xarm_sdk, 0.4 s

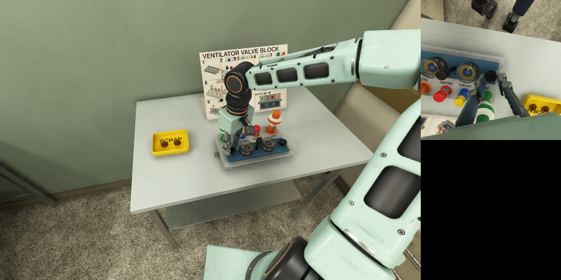R 430 121 85, 1 0 -100, -70 71 -1, 28. Base. Camera -3 145 610, 65 8 -75, 13 -99 0
arm.set_servo_cartesian([429.7, 121.3, 84.8, -179.7, 0.3, -135.6])
arm.set_gripper_position(171)
base.move(0.0, 0.0, 0.0)

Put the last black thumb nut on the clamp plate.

arm.set_servo_cartesian([429.9, 121.4, 79.5, -179.9, 0.4, -136.6])
arm.set_gripper_position(109)
